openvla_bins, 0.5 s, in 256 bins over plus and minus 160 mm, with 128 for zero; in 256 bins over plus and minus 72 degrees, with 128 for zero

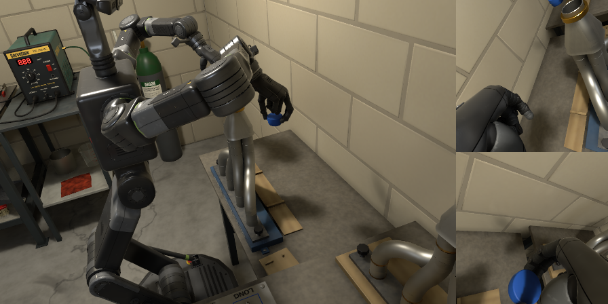R 141 -106 1037, 9 83 55, 92 14 -36, 38, tips 15 19 124, 25 72 126, 6 71 125, -10 43 56, -22 42 51. L -53 -277 1343, 11 84 53, -88 -17 45, 36, tips 15 -12 124, 15 -81 125, 6 -44 74, -10 -40 66, -21 -39 59. Base. Camera 876, -13 -83 -53

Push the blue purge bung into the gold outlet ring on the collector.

63 74 154 127 134 129 60 128 128 128 128 128 128 128 128 128 128 128 128 128 128 128 128 128 129 128 128 128 95 128 128 128 128 128 128 128 128 128 128 128 128 128 128 128 128 128 128
